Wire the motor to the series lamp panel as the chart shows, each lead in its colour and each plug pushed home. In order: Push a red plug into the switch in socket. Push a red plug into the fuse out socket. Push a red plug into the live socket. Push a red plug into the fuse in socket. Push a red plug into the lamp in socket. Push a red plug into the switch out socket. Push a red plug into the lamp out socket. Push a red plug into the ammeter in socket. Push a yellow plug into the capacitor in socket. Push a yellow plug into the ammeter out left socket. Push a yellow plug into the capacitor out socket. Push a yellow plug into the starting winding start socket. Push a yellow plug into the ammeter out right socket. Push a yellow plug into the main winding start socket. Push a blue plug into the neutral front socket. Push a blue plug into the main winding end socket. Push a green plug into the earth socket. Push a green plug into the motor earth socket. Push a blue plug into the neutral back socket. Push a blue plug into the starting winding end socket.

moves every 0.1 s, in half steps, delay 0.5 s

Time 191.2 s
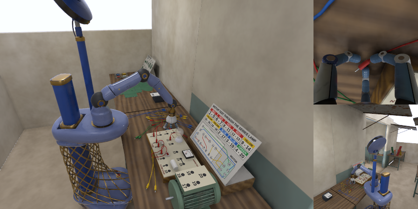C529 R531727555500600500494500400027t500478633i518510631m481511633e477604546

Ri502507505
hold
Ri502508506
hold
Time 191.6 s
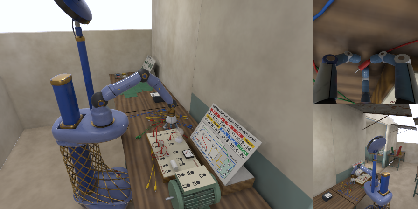C529 R531727555501600500495500400027t500478633i518510631m481511633e477604546

Rt500501500i502507505m501500500
Rt500507500i502503502m506497500
R497506495t500509500i500502502m508496500
Rt500503498i495499499m504497497
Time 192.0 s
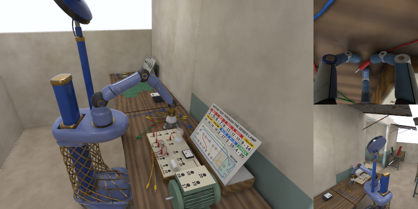C529 R531727555501600500495500400028t500478633i519510631m481511633e477604546

R495504496t500502498i493498499m504498497
R495504496t500501498i492498499m503498497
Ri494499500
Rt500502499i495500500
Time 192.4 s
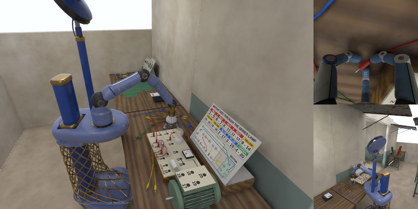C529 R531727555501600500495500400025t500480633i518509631m482510633e477604546

Rt500503499i495499499m503498498
Ri494499499m504497498
R495500498t500504499i493499498m505497498
R495494498t500504498i492498497m506497497
